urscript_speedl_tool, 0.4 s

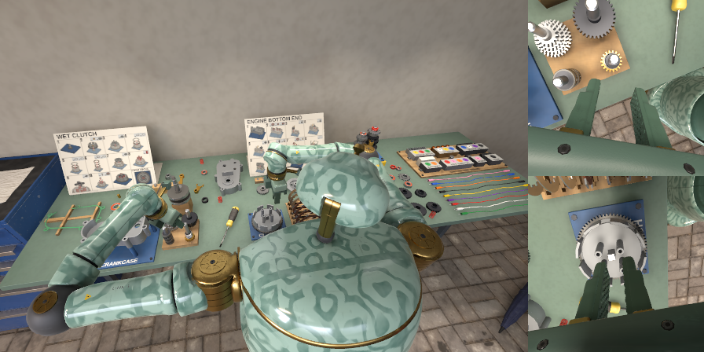R 42 687 640, 1 100 0, 22 0 -98, 16. L -318 694 529, 14 94 31, 90 0 -43, 33. Base. Camera 865, 0 67 75, 100 1 0

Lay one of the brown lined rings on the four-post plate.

speedl(in_tool([0.062, 0.024, 0.001, -0.01, 0.00, 1.29]), a=5) # right
rq_move(218) # right
speedl(in_tool([0.000, 0.000, 0.000, 0.00, 0.00, 0.00]), a=5) # left
rq_move(178) # left
set_base([0.000, 0.000, 0.000])
